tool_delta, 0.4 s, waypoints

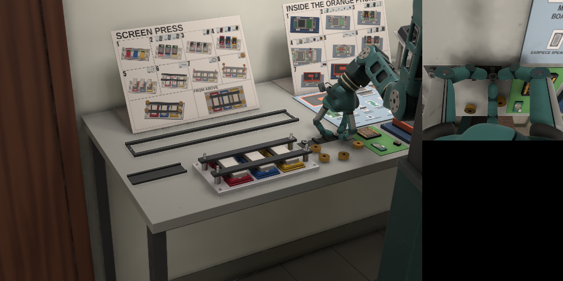R 362 731 1423, 0 100 0, 100 0 -6, 24, tips 0 -20 137, 17 10 136, -18 10 136. Base. Camera 1596, 0 46 89, 100 -1 0

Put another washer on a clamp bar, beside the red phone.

R500500500500500500489t500506500i495497500m505497500 B500500500
